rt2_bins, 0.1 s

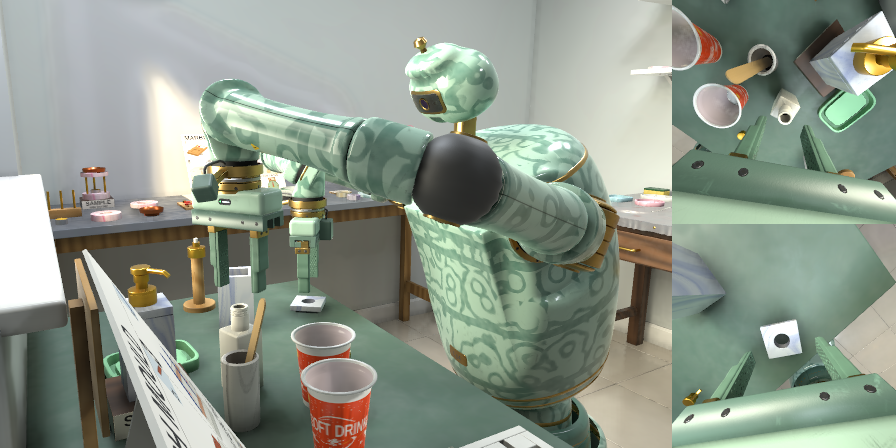R 430 -105 860, 0 0 -100, -45 -89 0, 84. L 600 155 953, 0 0 -100, 69 -72 0, 48. Base. Camera 712 852 1171, -32 -92 -20, -94 33 0

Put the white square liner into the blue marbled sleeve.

0 128 128 128 128 128 128 60 129 128 126 128 128 128 143 128 128 128
